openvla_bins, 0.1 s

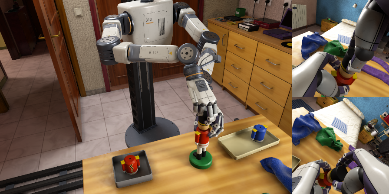R 206 69 759, 7 84 53, 30 49 -82, 33, tips 14 23 124, 24 70 125, 6 71 125, -10 42 56, -22 41 51. L 215 126 799, -46 87 -18, -77 -29 57, 41, tips 15 -18 124, 24 -74 126, 7 -74 125, -10 -43 56, -22 -41 51. Base. Camera 697, -7 -85 -53

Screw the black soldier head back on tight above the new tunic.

128 128 128 131 164 150 47 128 127 128 128 128 128 128 128 128 128 128 128 128 128 128 128 128 128 128 128 128 70 128 128 128 128 128 128 128 128 128 128 128 128 128 128 128 128 128 128
